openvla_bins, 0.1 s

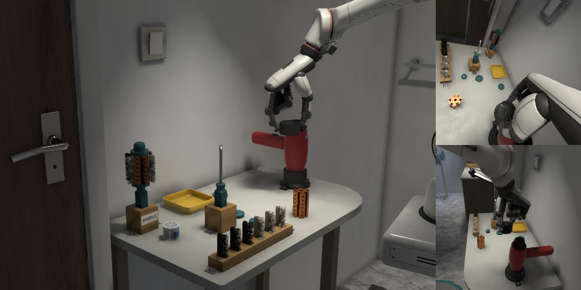R 203 -60 1493, 14 96 26, -99 13 5, 32, tips 22 30 177, 21 103 178, 9 64 89, -14 61 79, -31 59 72. Camera 546, 0 -97 -26

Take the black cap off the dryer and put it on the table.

126 148 127 128 129 129 33 128 128 128 128 128 128 128 128 128 128 128 128 128 128 128
